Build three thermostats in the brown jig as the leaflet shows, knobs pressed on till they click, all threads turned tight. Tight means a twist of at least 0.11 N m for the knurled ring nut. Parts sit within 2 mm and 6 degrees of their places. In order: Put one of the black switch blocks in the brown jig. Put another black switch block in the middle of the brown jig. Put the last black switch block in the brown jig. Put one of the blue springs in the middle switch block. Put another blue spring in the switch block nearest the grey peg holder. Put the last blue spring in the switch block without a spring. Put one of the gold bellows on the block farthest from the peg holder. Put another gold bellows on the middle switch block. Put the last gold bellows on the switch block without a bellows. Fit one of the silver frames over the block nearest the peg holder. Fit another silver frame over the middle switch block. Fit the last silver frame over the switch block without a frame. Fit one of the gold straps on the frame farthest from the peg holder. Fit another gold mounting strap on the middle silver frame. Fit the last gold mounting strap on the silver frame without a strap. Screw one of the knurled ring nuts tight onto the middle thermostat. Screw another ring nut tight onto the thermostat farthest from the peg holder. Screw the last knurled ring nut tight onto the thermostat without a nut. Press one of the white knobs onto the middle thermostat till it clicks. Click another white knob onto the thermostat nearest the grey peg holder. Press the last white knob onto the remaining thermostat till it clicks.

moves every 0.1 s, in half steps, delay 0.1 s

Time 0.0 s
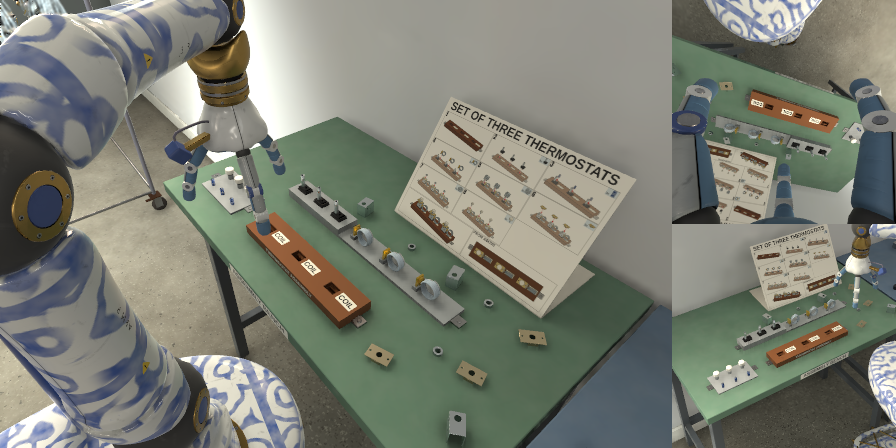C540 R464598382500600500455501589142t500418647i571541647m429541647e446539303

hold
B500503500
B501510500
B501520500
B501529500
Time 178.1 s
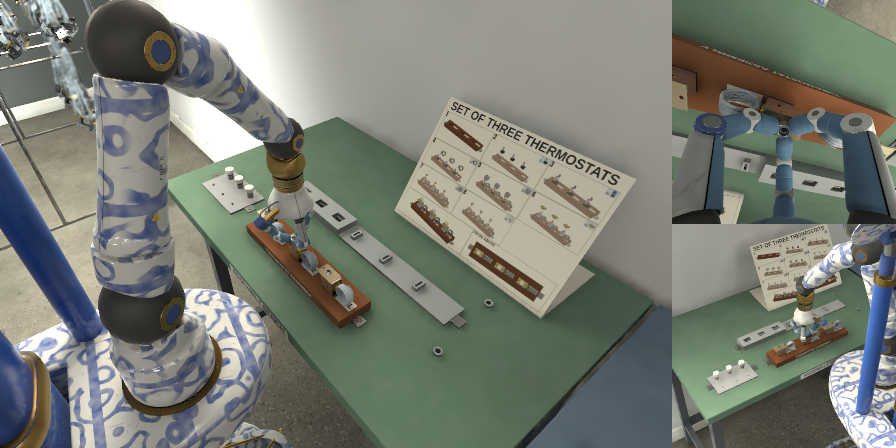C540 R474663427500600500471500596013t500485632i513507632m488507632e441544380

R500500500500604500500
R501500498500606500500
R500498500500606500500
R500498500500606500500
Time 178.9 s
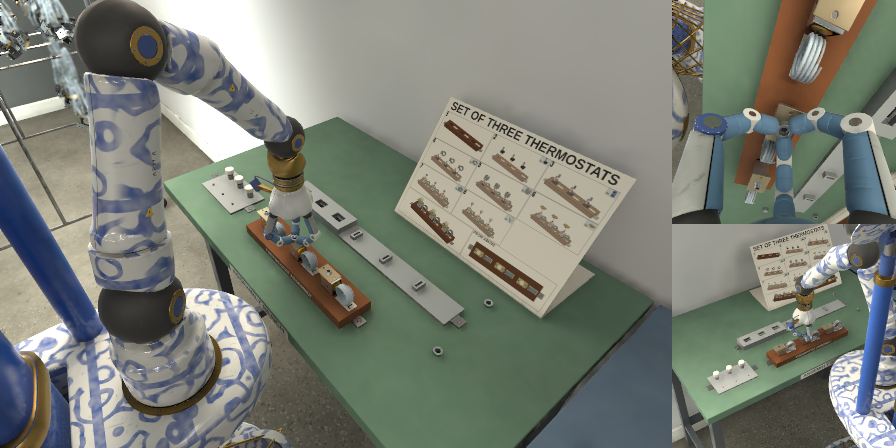C540 R474663427500600499596500529013t500485632i513507631m488507632e437544383

R500500500502604501500
R500498500502604501500m505496497
R501498498501604498500
R500500500501604498500
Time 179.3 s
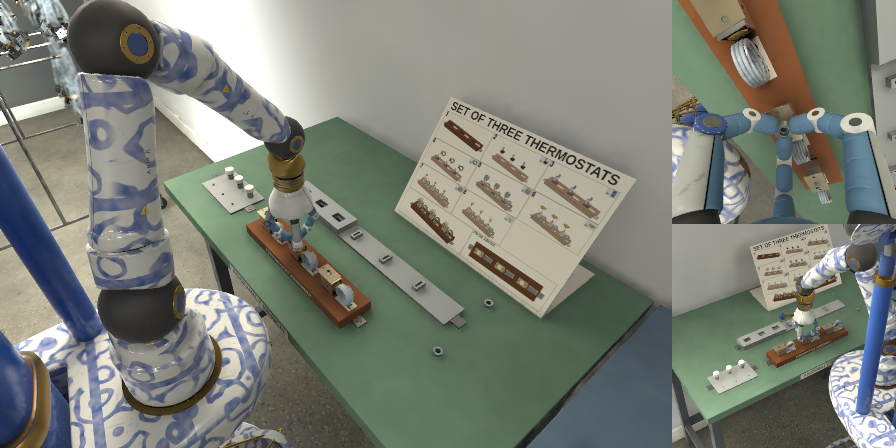C540 R474663427499600500588501452013t500485632i513507631m488507632e434545385

R500500500500604500500
R500498500500604500500
R500498500500600500500e476506516
R500500500500586500500
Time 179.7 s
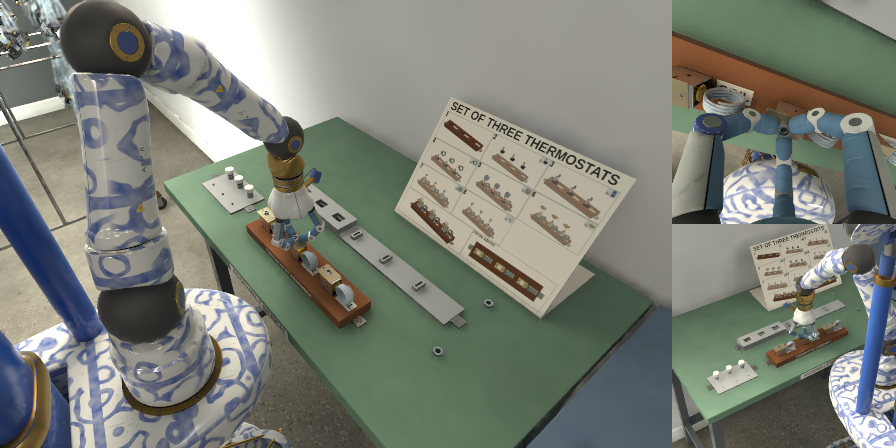C540 R474663427500600500529500404013t500485632i513507631m488507632e430546388

R500500500500568500500
R500500500501538498500
R500500500501512498500
R500498500500502500500
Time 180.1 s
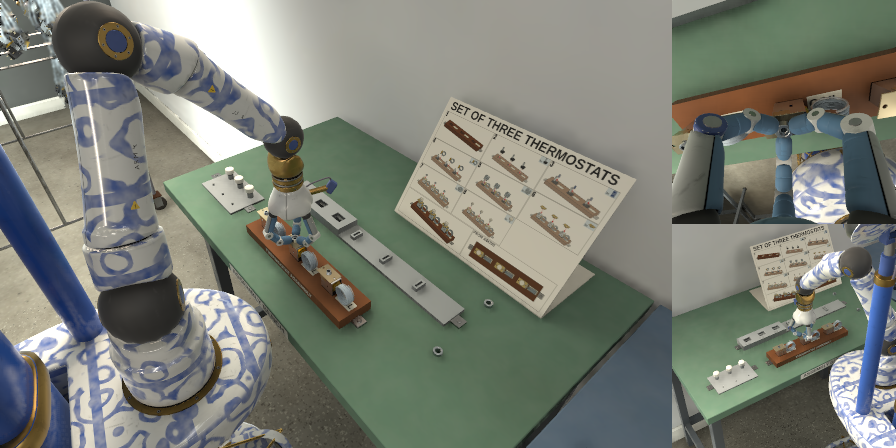C540 R474663427500600500488500401013t500485632i513507631m488507632e427547389

hold
hold
R500500500500498500500t500503498i495498497m504497497
R501500498500496500500t500501499i498499499m501499499
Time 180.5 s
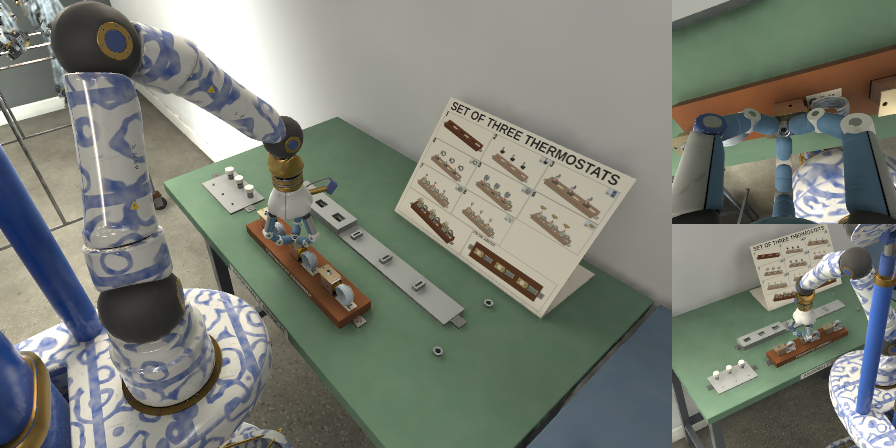C540 R474663427500600500488500401013t500485632i513507631m488507632e427547389

R501500498500494500500t500499500i501500500m499500500
R500500500500490500500t500499500i501501500m499501500
R500498500500470500500t500498500i502501500m499501500
R500496500500446500500t500498500i502501500m498501500
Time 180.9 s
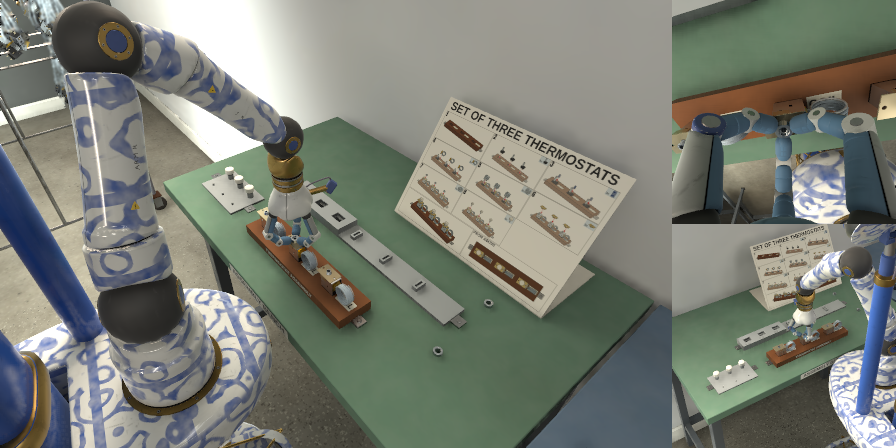C540 R474663427500600500496500400016t500484632i514508632m486508632e428546388

R500496500500420500500t500498500
R500496500498404499500i501501500m498501500
R500498500498398499500t500499500m498501500
R500498500499396502500i501501500
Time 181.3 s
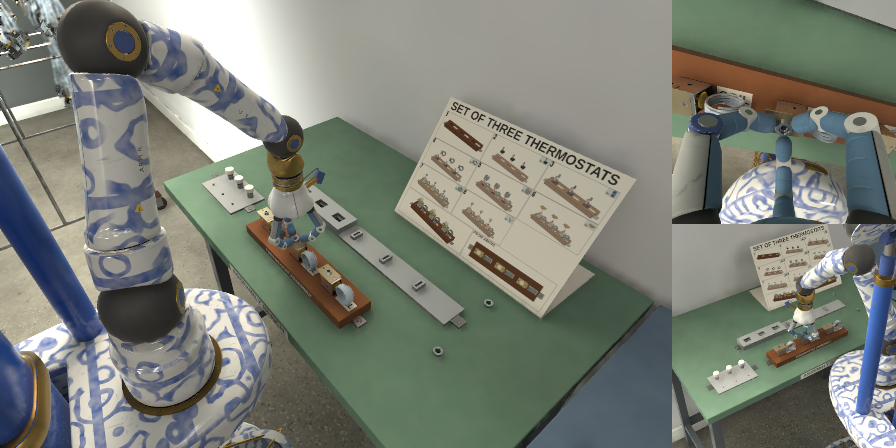C540 R474662427501600500555500417021t500481632i516509632m484509632e432545385

R501500498499398502500m499501500
R500500500500396500500
R498500499500394500500e508498494
R500498500500396500500
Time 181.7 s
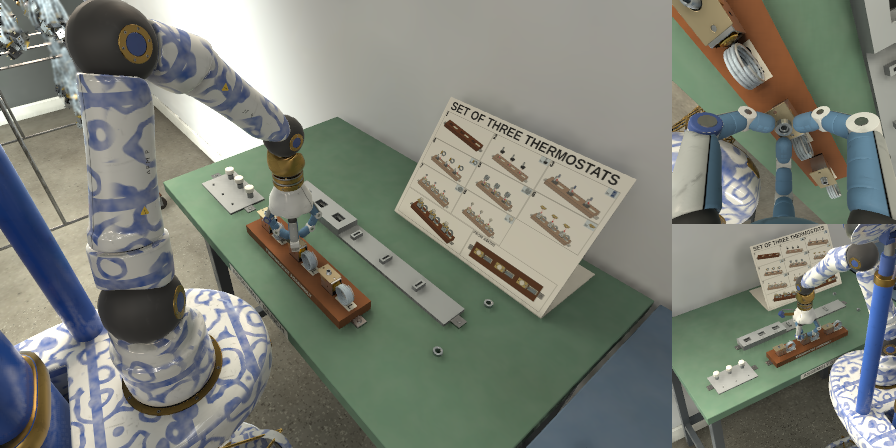C540 R474662427500600500598500479023t500481632i517510632m483510632e435544383

R500500500499396502500
R501500498499396502500
R500500500500394500500
R500500500500394500500
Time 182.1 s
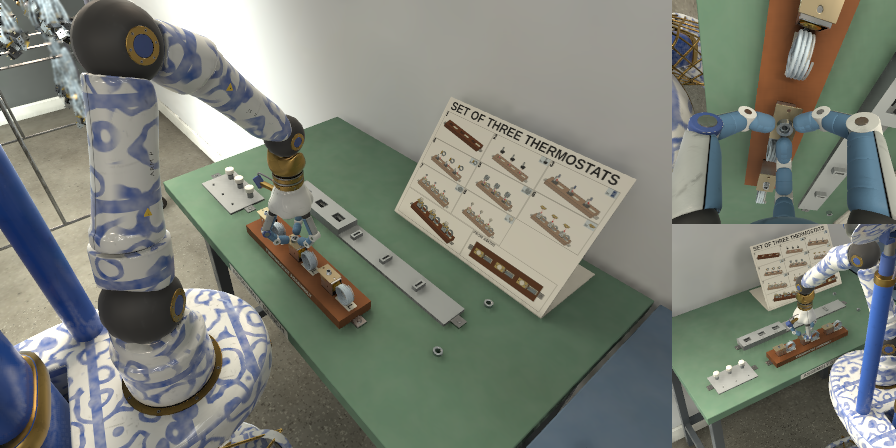C540 R474662427500600500584500554023t500481632i517510632m483510632e438544382

R500500500500396500500
R500500500500396500500
R500498500500394500500
R500498500500396500500
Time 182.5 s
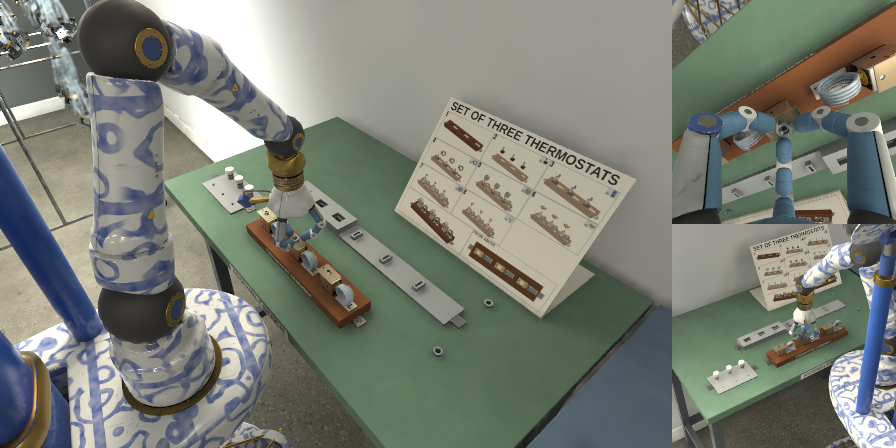C540 R474662427500600500520500598023t500481632i517510632m483510632e440544380

R500500500500398500500e504500498
R500500500500396500500
R500500500500396500500
R500500500500396500500
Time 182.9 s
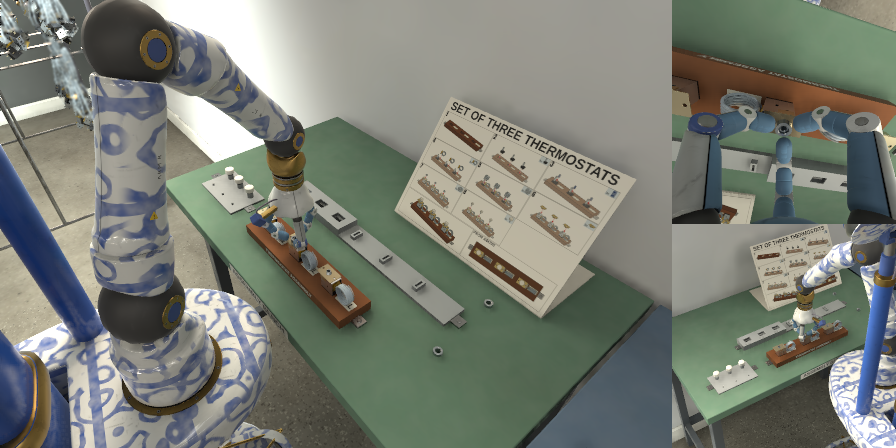C540 R474662427500600500446500584023t500481632i517510632m483510632e442544379

R500500500500396500500
R500500500501396498500
R498500499501396498500
R498500499500396500500
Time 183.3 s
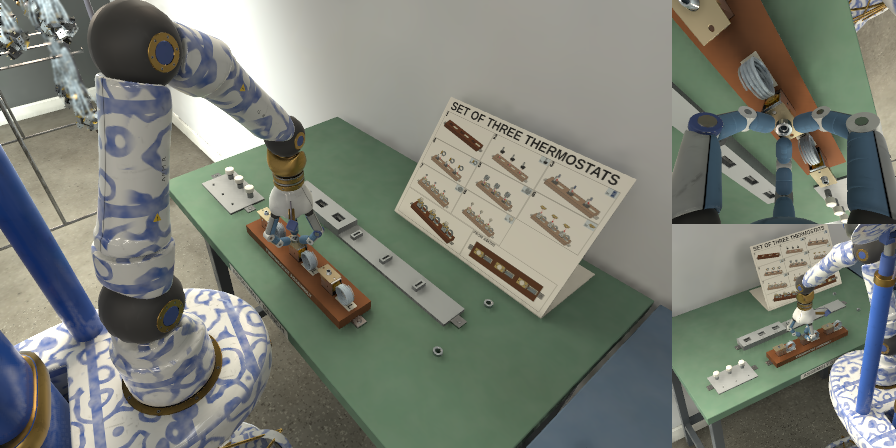C540 R474662427500600500402500521023t500481632i517510632m483510632e444544378

R500500500500394500500
R500502500500398500500e503500500
R501502498500414500500
R500502500500434500500
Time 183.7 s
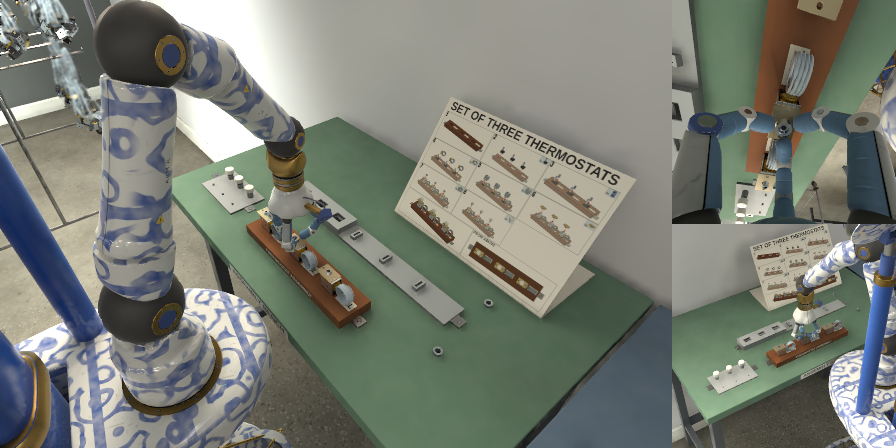C540 R474663427500600500415500448023t500481632i517510632m483510632e445544377

R501502498501462498500
hold
R500500500500498500500
hold
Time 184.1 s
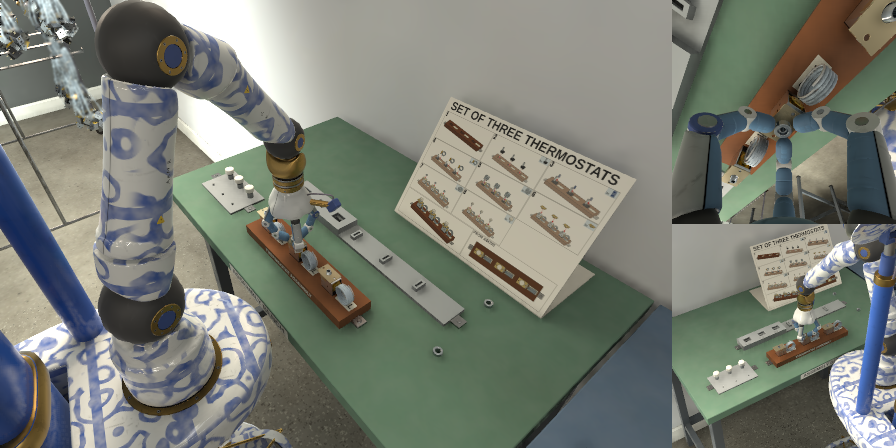C540 R474663427500600500430500429023t500481632i517510632m483510632e446544377

hold
R500498500500504500500t500503500i498499500m502499500
Rt500505500i496498500m504498500
R500500500500506500500m504498500
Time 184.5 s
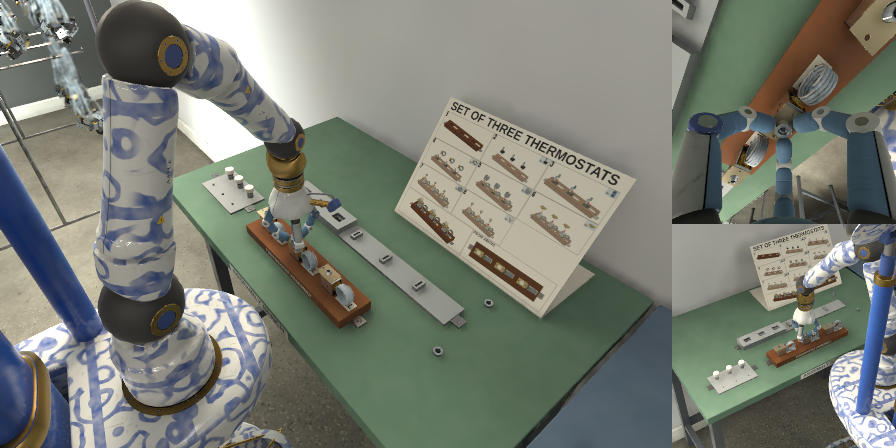C540 R474663427500600500429500430020t500483632i516509632m484509633e446544377

R500500500500512500500t500504500i496498500m504498500
R500500500500530500500t500499500i499500500m501499500
R500500500500554500500t500501499i497498498m503498498
R500500500500578500500t500503497i494497496m506496495
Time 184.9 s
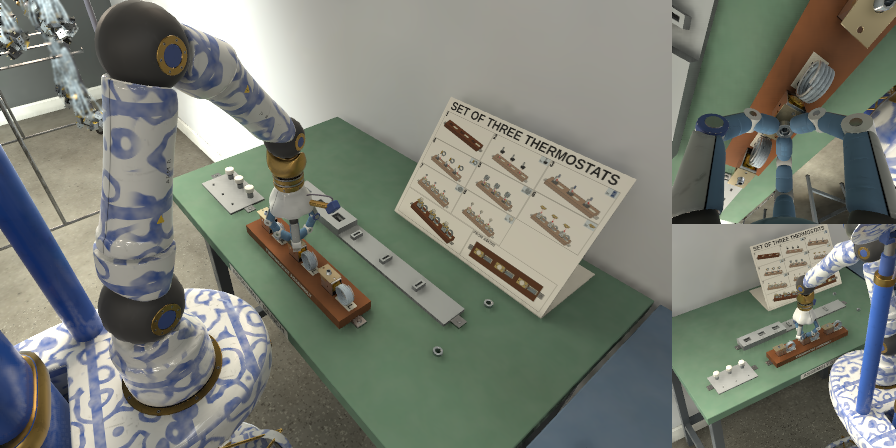C540 R474663427500600500418500443015t500485633i514508633m486508633e445544377

R500500500500596500500t500505497i494496495m506496495
R500500500500604500500i494497496
R500500500500604500500
R500500500500602500500
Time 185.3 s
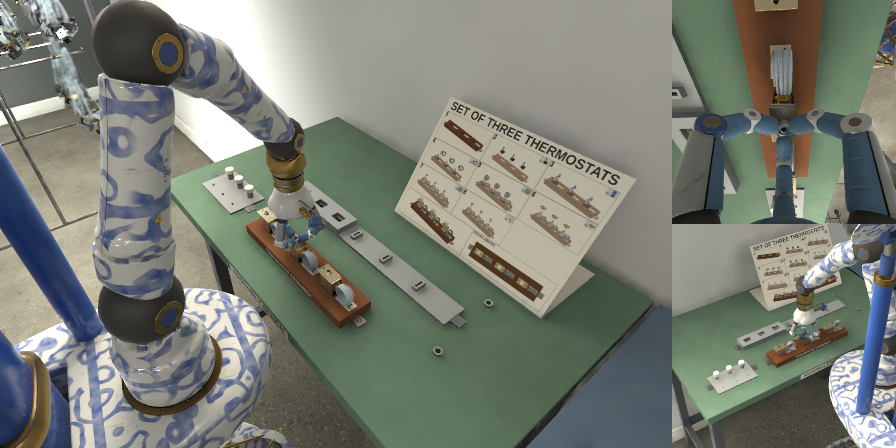C540 R474663427501600500401500511013t500485632i513507631m488507631e444544378

R500500500499604502500m504496497
R500500500499604502500
R500500500500606500500
R498500499500604500500
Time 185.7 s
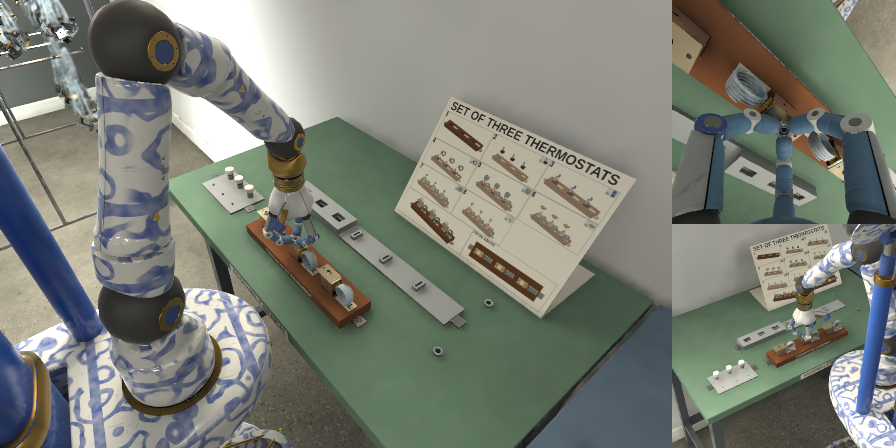C540 R474663427500600499437501578013t500486632i513507631m488507631e442544380

R498498499500604500500
R500500500500604500500e485500508
R500500500500606500500
R500500500500604500500
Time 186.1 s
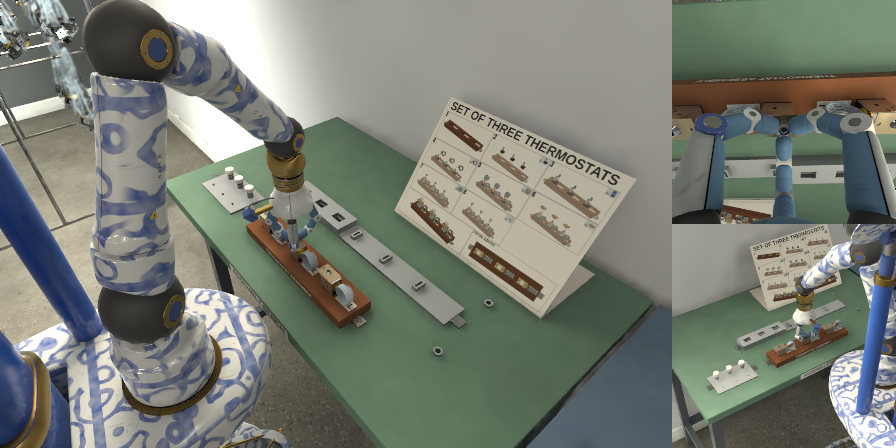C540 R474663427500600500511500599013t500486632i513507631m488507631e440544381

R500500500500604500500
R500500500500604500500
R500500500501604498500
R501500498501606498500
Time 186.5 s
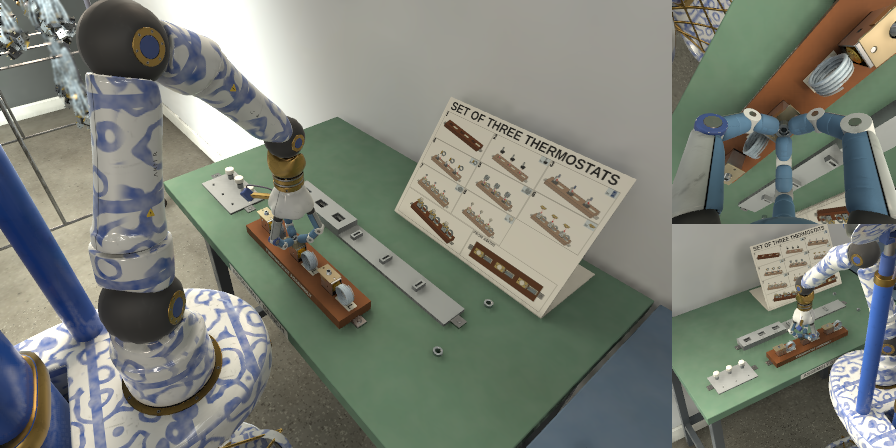C540 R474663427500600500577501563013t500486632i513507631m488507631e438544383

R501498498500604500500
R500498500502604501500
R500500500501604498500e481502510
R500500500500604500500
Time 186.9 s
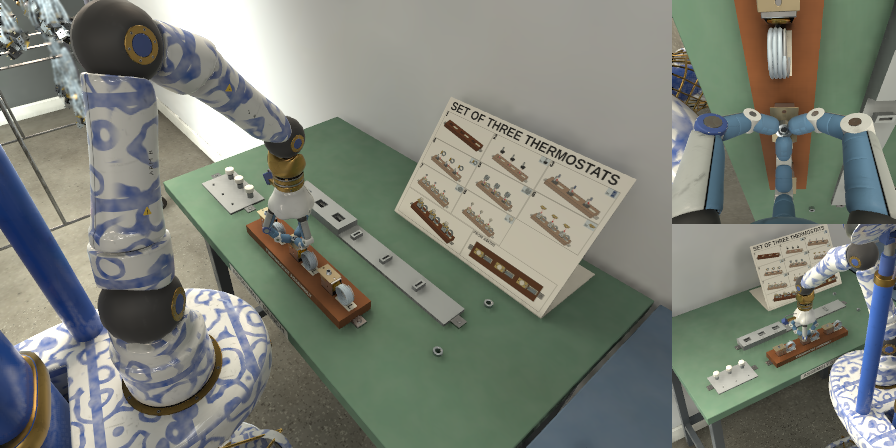C540 R474663427500600500599500490013t500486632i513507631m488507631e435545384

R500498500500604500500
R500498500501604498500
R500500500501604498500
R500500500500606500500
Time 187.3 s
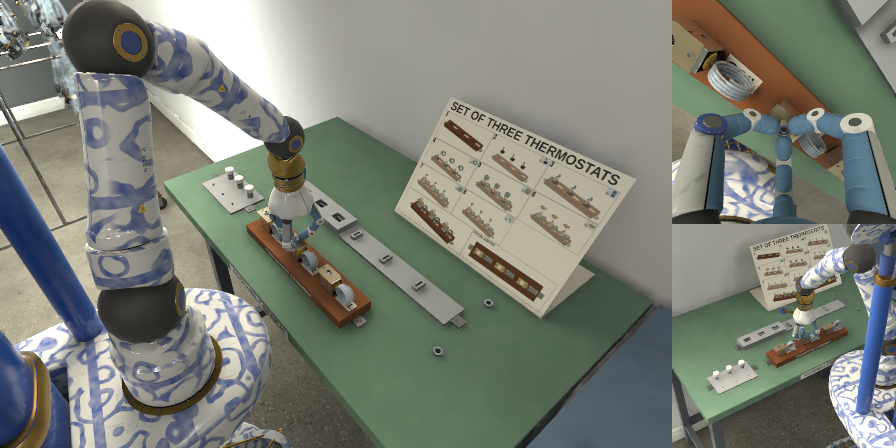C540 R474663427500600500563500423013t500486632i513507631m488507631e431546387

R500498500500602500500e474508517
R500498500501588498500
R500500500501566498500
R501500498500536500500t500505497i495497497m503496498
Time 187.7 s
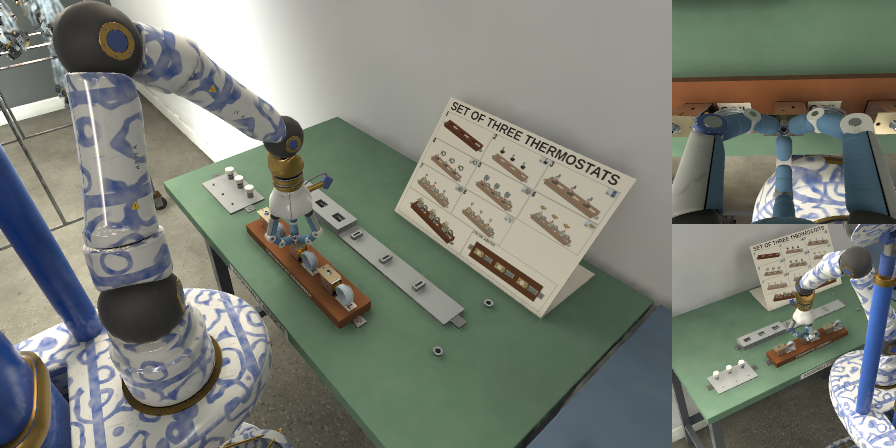C540 R474663428500600500499500400013t500486632i513507631m488507631e426547390

hold
R500500500500502500500
hold
Rt500503498i497498498m503497498
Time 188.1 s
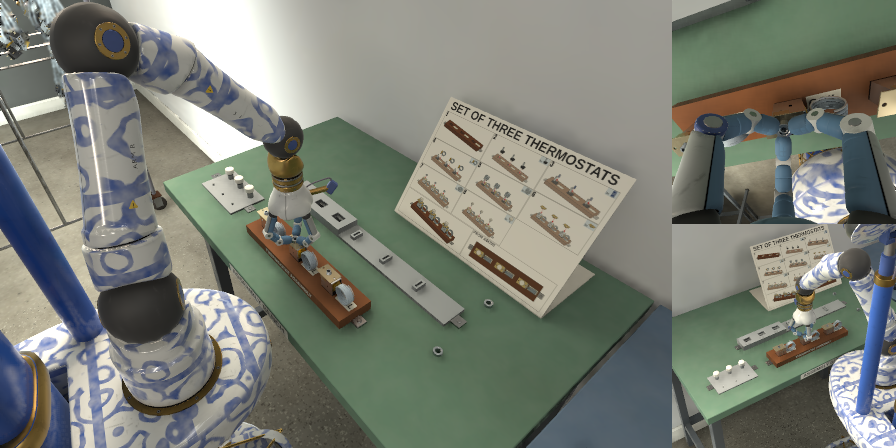C540 R474663427500600500488500401013t500486632i513507631m487507632e426547390

R500498500500498500500t500501499i499499499m501499499
R500498500500496500500t500499500i501500500m499500500
R500500500500494500500t500499500i501501500m499501500
R500500500500490500500t500498500i502501500m498501500
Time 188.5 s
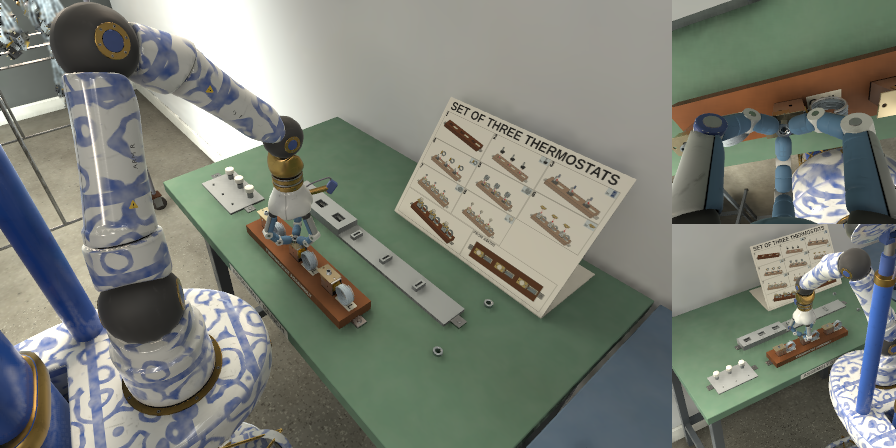C540 R474663428500600500490500401015t500485632i514507632m486507632e426547390

R500498500500470500500t500498500i502501500m498501500
R500496500500446500500t500498500i502501500m498501500
R500496500500422500500t500498500
R500498500500404500500m499501500
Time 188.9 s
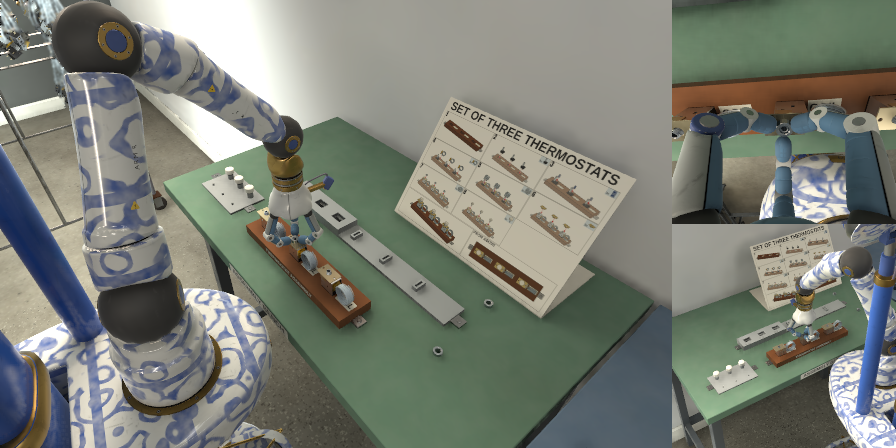C540 R474663428500600500520500402020t500482632i516508632m484508632e429546387

R500498497499398502500i501501501
R500498497499396502500
R500498500500396500500
R500500500500396500500
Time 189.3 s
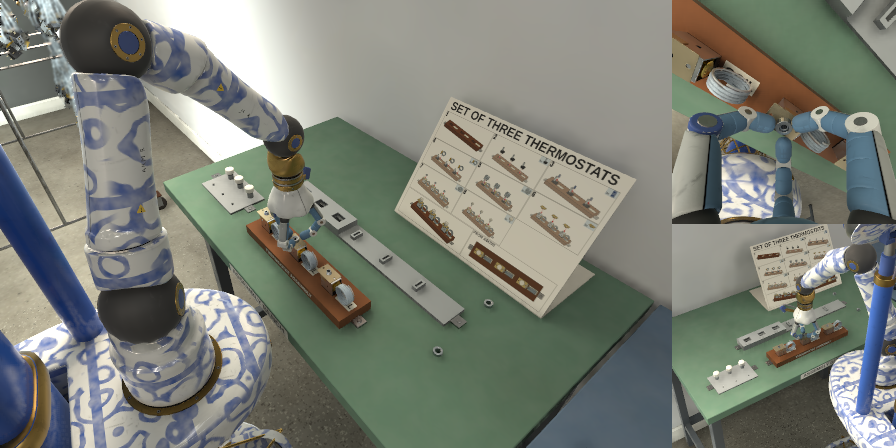C540 R474662427500600500583500444022t500481632i517509632m484509632e434545384

R500500500500396500500e508498497
R500500500500396500500
R500500500498396499500
R500500500498396499500
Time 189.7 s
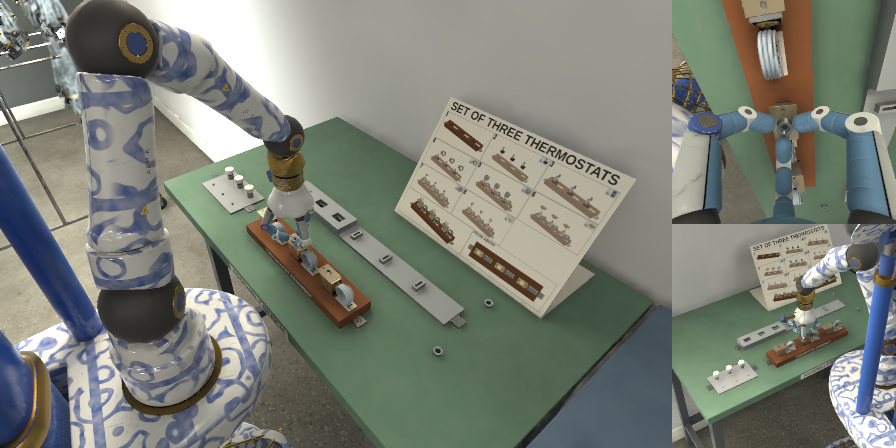C540 R474662427500600500598500518022t500481632i517509632m484509632e436544383

R500500500499396502500
R500500500499396502500
R500500500500396500500
R500500500500396500500
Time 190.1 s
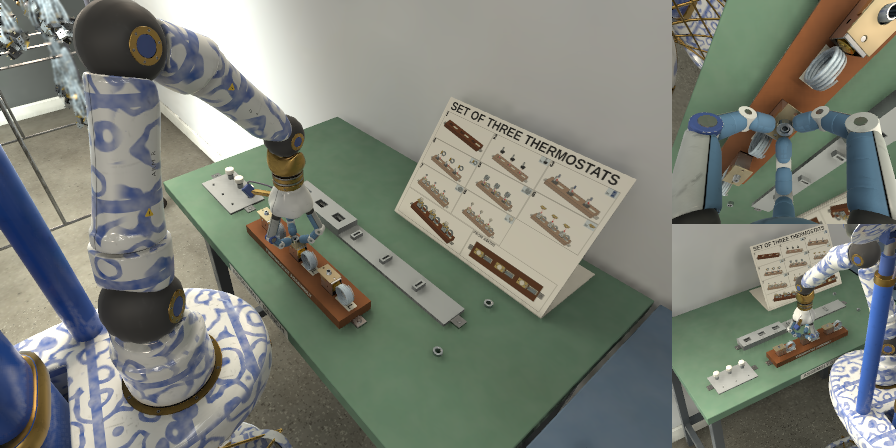C540 R474662427500600500557500582022t500481632i517509632m484509632e439544381

R500498500500396500500
R500498500500396500500
R500500500500396500500e504500498
R500500500500398500500
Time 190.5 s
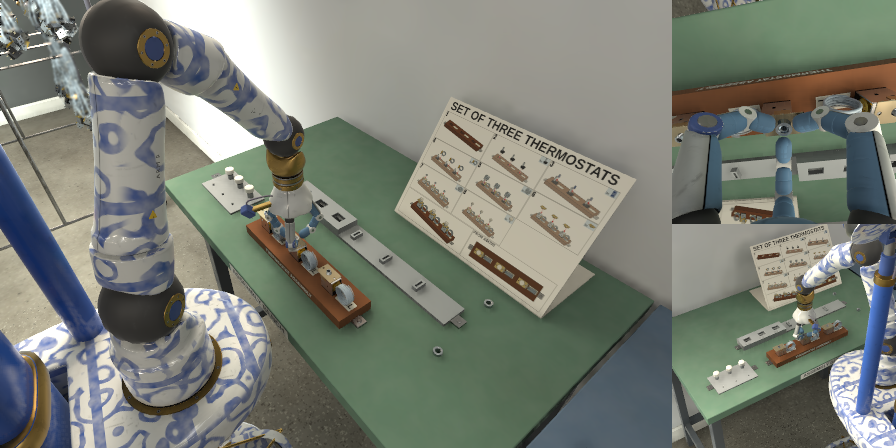C540 R474662427500600500482500598022t500481632i517509632m484509632e441544380

R500500500500396500500
R501500498500394500500
R500500500500394500500
R500500500500398500500
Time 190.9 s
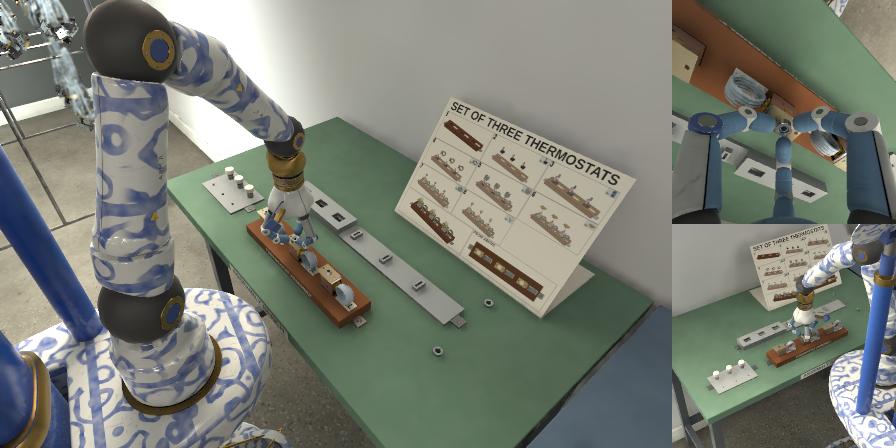C540 R474662427500600500417500556022t500481632i517509632m484509632e443544379

R500500500500396500500
R500500500500396500500
R500500500501396498500
R498502499501400498500e501500498
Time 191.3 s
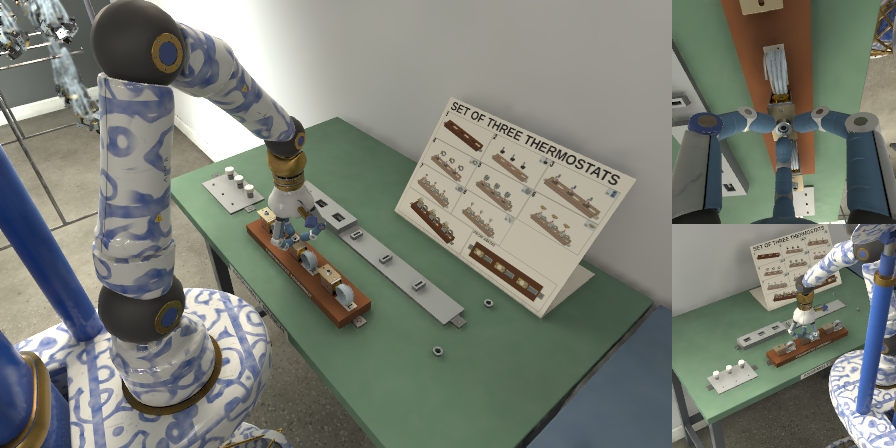C540 R474662428500600500402500482022t500481632i517509632m484509632e445544377

R498502499500414500500
R500502500500432500500
R503502500500462500500
hold
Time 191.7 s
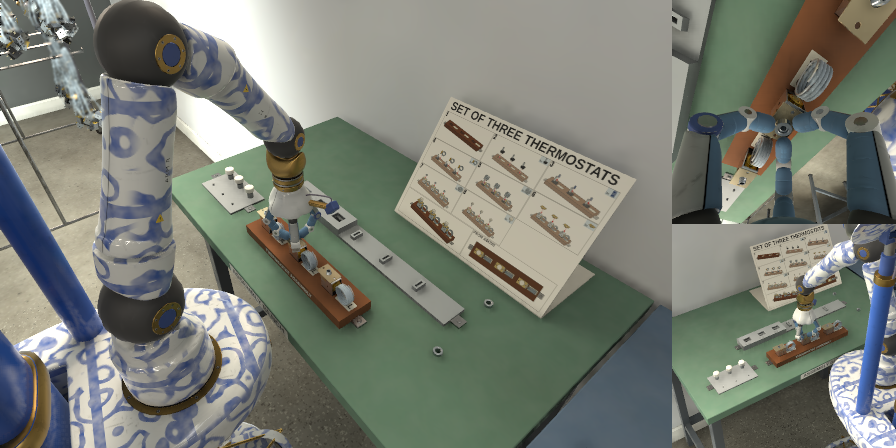C540 R474663427500600500428500431022t500481632i517509632m484509632e446544378

hold
hold
R498498499500502500500t500503500i498499500m502499500
R498498499500504500500t500505500i496498500m504498500
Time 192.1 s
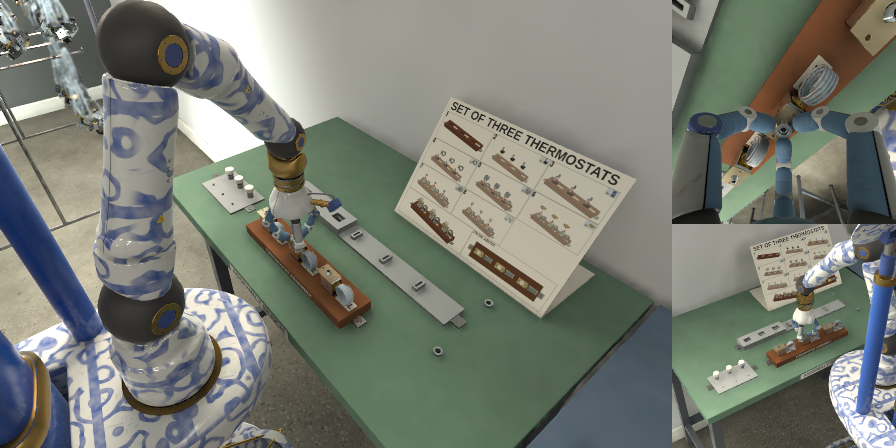C540 R474663427500600500429500429021t500482632i516509632m484509632e446544377

R500500500500506500500i496498500
R500500500500510500500t500504500i496498500m504498500
R500500500500530500500t500499500i499500499m501500499
R500500500500552500500t500501498i496498497m503498497
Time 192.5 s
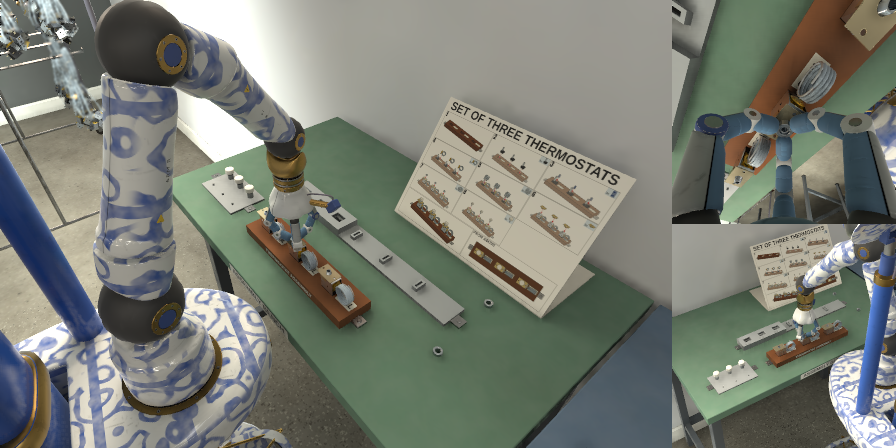C540 R474663427500600500421500438015t500485633i514508633m487508633e445544377

R500500500500576500500t500503497i494497495m506496495
R500500500500594500500t500505497i493497496
R500500500500600500500m505496497
R500500500500602500500t500503498i496498498m503497498
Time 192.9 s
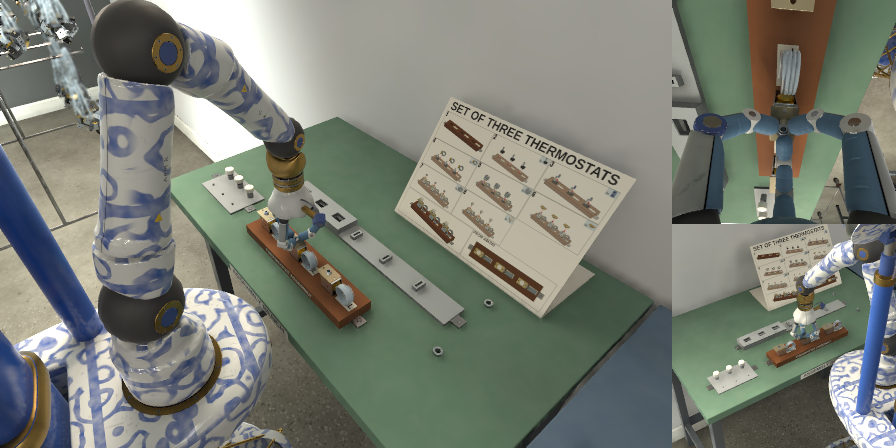C540 R474663427500600500400500499013t500485631i512507631m488507631e444544378

R500500500500602500500
R500500500500602500500
R500500500499602502500
R500500500499602502500
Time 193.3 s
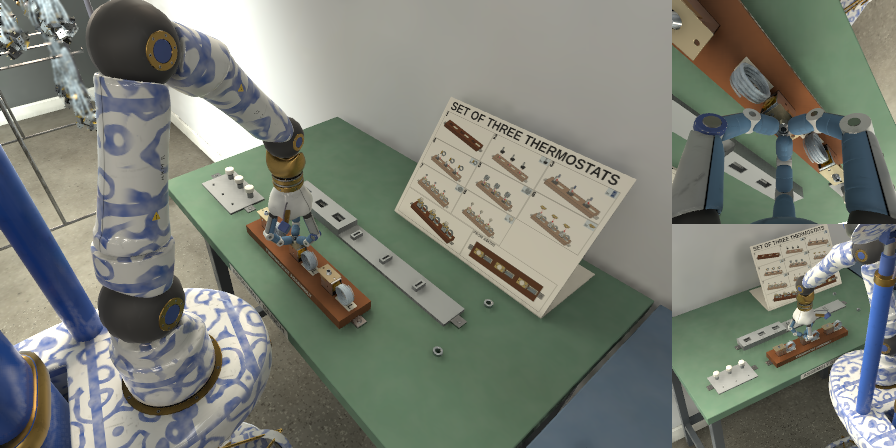C540 R474663427500600500427500569013t500485631i512506631m488507631e442544380

R498500499500602500500t500502499i498499499m502497499
R498500499500602500500
R501500498500604500500e485502508
R501502498500602500500
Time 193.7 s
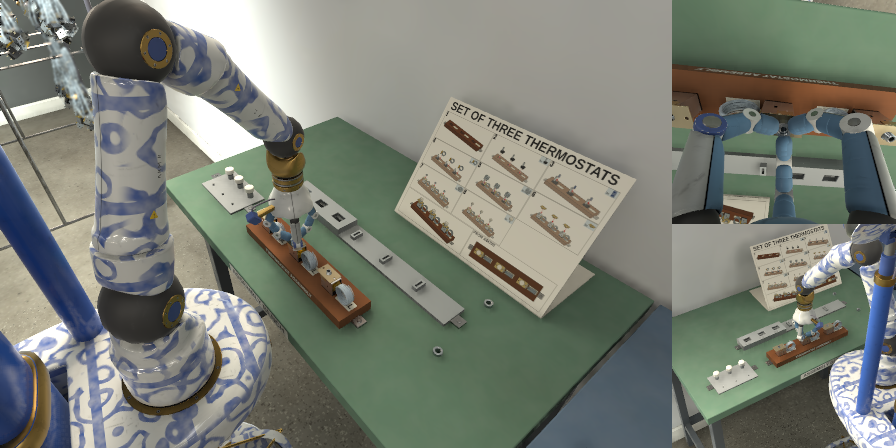C540 R474663427500600500495500600013t500485631i513506632m488507632e440544381

R500502500500602500500
R500500500500602500500
R500500500500602500500
R500500500501600498500
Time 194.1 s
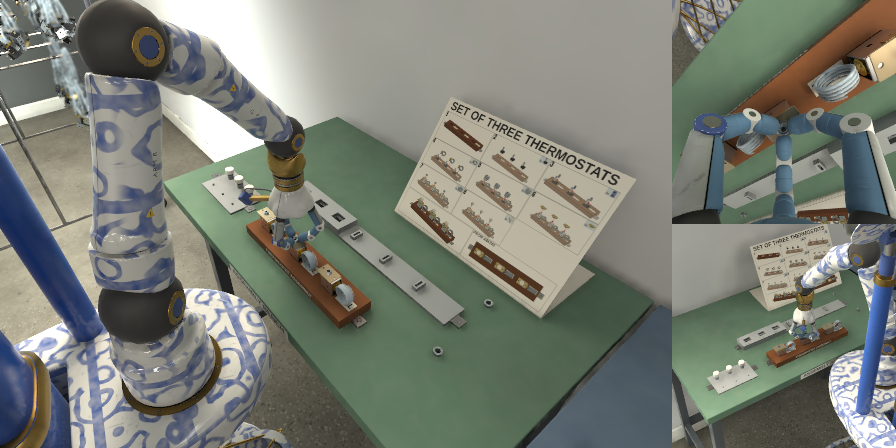C540 R474663427500600499566501575013t500485631i513506632m488507632e438544382

R500502500501586498500
R498502499500564500500
R498500499500536500500
hold
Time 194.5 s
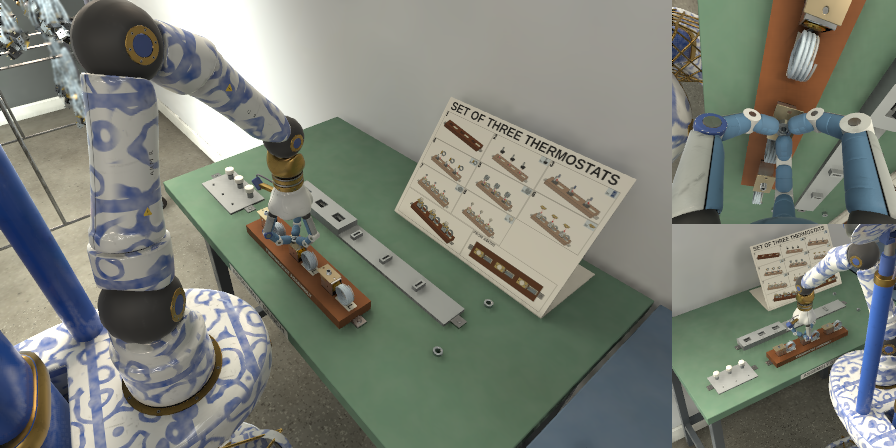C540 R474663427500600500594500535013t500485631i513506632m488507632e436544383

hold
Ri497500499m501496499
hold
hold
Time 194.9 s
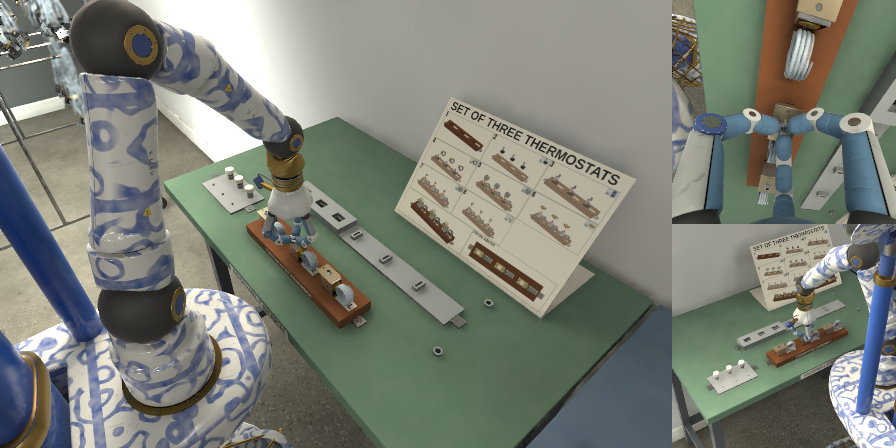C540 R474663427500600500594500535013t500485631i512507632m487506632e436544383

R500502500502506501500
R500502500502528501500
R500500500500552500500
R500500500500578500500
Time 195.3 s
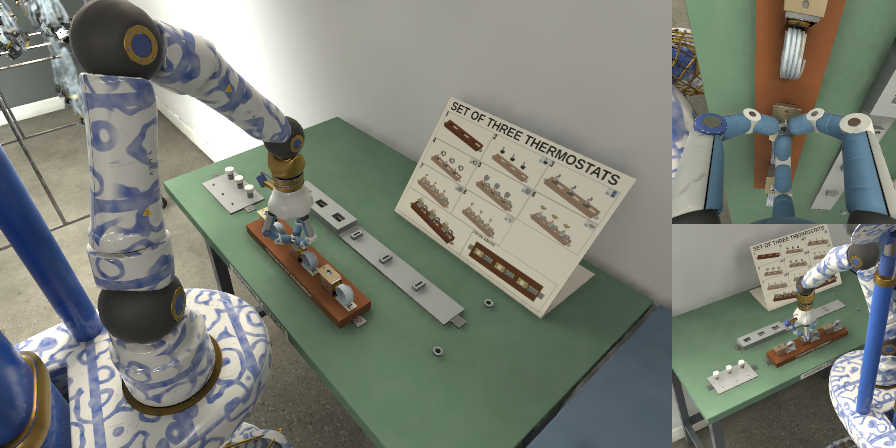C540 R474663427500600500599500516013t500485631i512507632m487506632e436544383

R500502500500596500500m502497498e483504514
R500502500500604500500
R500500500500604500500
R500500500500604500500
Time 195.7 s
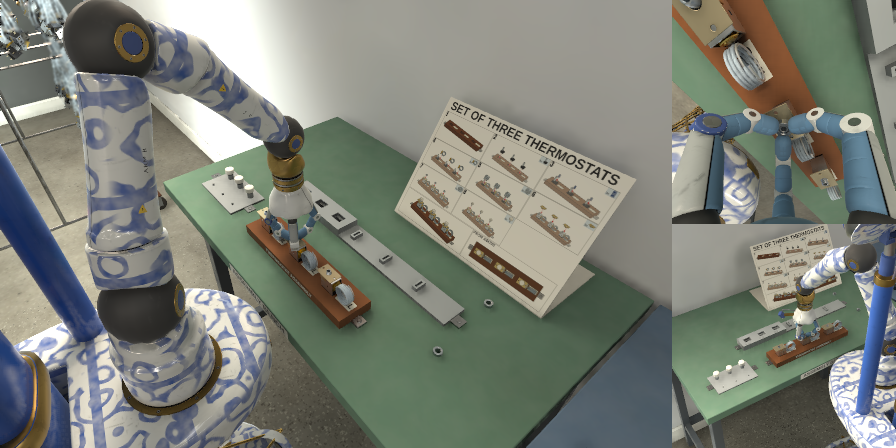C540 R474663427500600500583500444013t500486631i513506632m487506631e432545386

R500502500501604498500
R498502499501604498500
R498502499500602500500e473508519
R500502500500588500500
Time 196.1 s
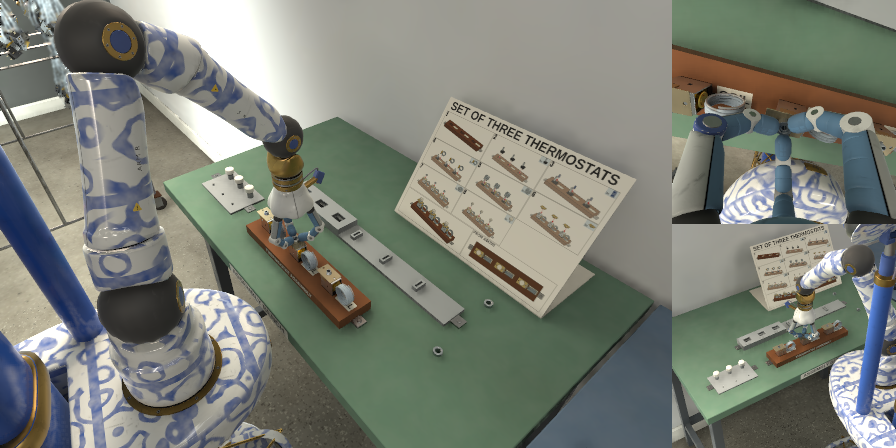C540 R474663427500600500520500402013t500486631i514505632m487506631e428546388

R500502500500566500500
R500502500500538500500
Rt500503499i494500498
Rt500503498i494500497m503496498
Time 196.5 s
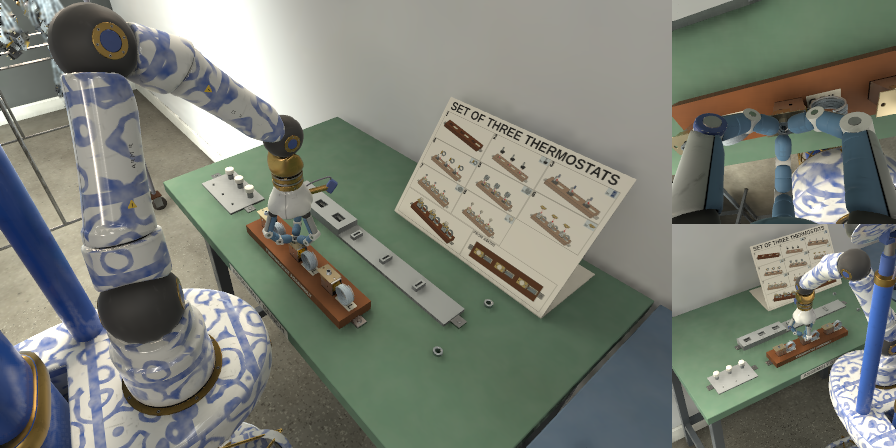C540 R474663428500600500488500401013t500486631i514505632m487506631e425547390

Rt500504498i493500496m504496497
Rt500503498i494499497m503497498
Rt500501499i498500499m501499499
Rt500499500i501500500m499500500
Rt500498500i501501500m499501500
Rt500497500i502501500m498501500
Rt500497500i503502500m497502500
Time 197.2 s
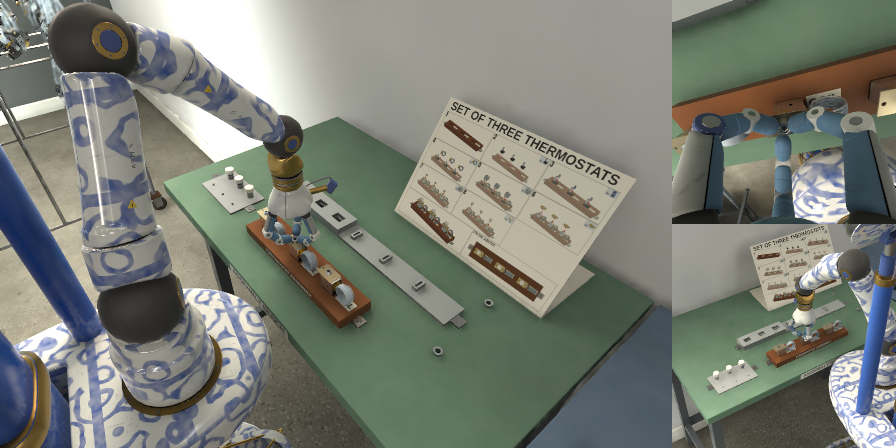C540 R474663428500600500488500401016t500484631i515506631m486507631e425547390

Rm498501500
Rt500499501i501502501m498501501
R500500500500496500500t500499501m499501501
R501500498500482500500t500499501i500502501
